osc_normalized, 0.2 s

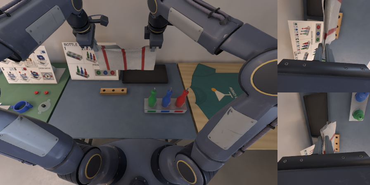R 521 -69 426, 37 0 -93, -93 0 -37, 7. L 522 205 426, 37 0 -93, -93 0 -37, 7. Base. Head 0 55. Camera 45 -2 734, 57 0 -82, 0 -100 0

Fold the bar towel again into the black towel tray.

[0.001, -0.003, -0.001, 0.000, 0.000, 0.000, 0.91, 0.001, -0.003, 0.000, 0.000, 0.000, 0.000, 0.89, 0.008, -0.075, 0.000, 0.000, 0.000]
